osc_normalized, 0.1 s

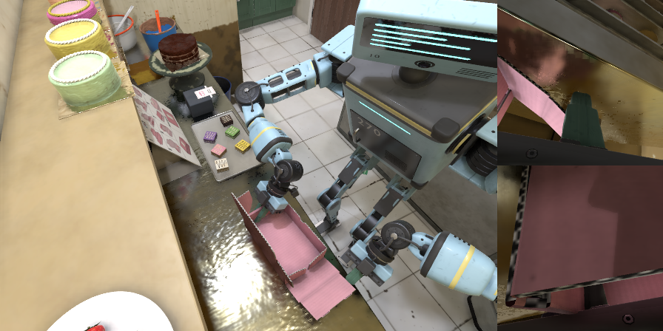R 553 -91 846, 64 0 -77, 5 100 4, 9. L 474 237 859, 69 1 -73, -9 99 -8, 0. Base. Camera 773 259 1682, -31 -52 -79, -82 57 -6

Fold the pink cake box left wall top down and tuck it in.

[-0.001, 0.001, -0.003, -0.005, -0.005, -0.004, 1.00, 0.000, -0.053, 0.064, -0.086, 0.045, -0.013, 1.00, 0.000, 0.000, 0.000]
